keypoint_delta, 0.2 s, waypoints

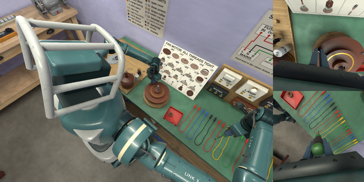R 440 656 154, 0 100 0, 94 0 35, 29. L 104 836 589, 0 100 0, 62 0 -79, 8. Base. Camera 928, -3 85 52, 100 3 0

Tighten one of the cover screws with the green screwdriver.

R500499500526501509473501490 L500500500486500499513500502 B500500500
